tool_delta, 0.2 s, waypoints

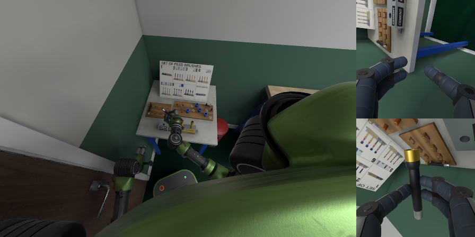R -62 681 430, -39 49 78, -64 47 -61, 9, tips 0 -13 144, 12 13 146, -12 13 146. L -207 731 192, 5 66 75, -4 75 -66, 26, tips 0 22 145, 12 -21 147, -12 -21 147. Base. Head -22 60. Camera 845, 0 86 50, 100 0 0

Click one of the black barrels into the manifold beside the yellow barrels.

R507505495503510455491t500528484i500474486m500474486 L500500501500500500501t500500500i500500500m500500500 B500500500 E501499
